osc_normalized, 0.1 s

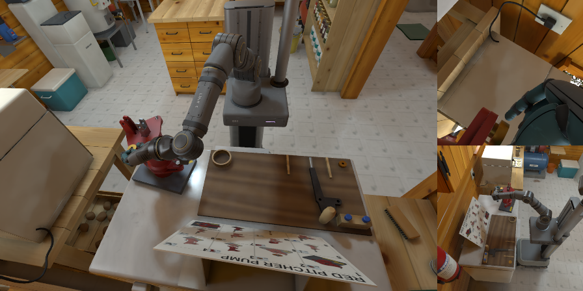R 507 -331 250, -62 -71 -34, 75 -66 1, 23, tips 13 15 105, 13 64 105, 6 36 62. Base. Camera 853 20 722, -62 -14 -78, -12 99 -9

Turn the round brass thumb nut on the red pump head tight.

[-0.003, 0.000, 0.000, -0.006, -0.002, 0.234, 0.44, 0.000, 0.000, 0.000, 0.000, 0.000, 0.000, 0.000, 0.000, 0.000, 0.000, 0.000, 0.000]
